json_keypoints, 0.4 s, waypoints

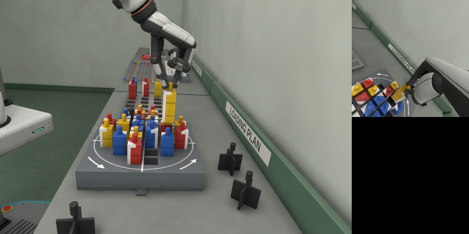R 666 162 270, 3 6 -100, 71 70 6, 1, tips 21 50 177, 23 79 179, 9 65 89, -15 61 80, -31 59 72. Camera 907 -492 443, -29 88 -37, 94 34 7
{"arm": {"points": [662.6, 154.2, 389.7, 658.8, 154.5, 269.3, 673.5, 168.9, 270.7], "thumb": [20.8, 50.0, 176.6], "index": [22.7, 79.2, 178.7], "middle": [9.1, 64.7, 89.2], "ring": [-14.7, 61.0, 79.6], "little": [-31.4, 59.4, 72.1]}}

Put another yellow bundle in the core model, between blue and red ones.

{"arm": {"points": [661.9, 153.2, 317.3, 658.4, 154.1, 196.9, 672.6, 168.1, 198.2], "thumb": [22.8, 67.2, 170.9], "index": [25.7, 61.7, 172.6], "middle": [9.0, 64.5, 88.9], "ring": [-15.0, 61.4, 79.3], "little": [-30.8, 59.3, 72.1]}}
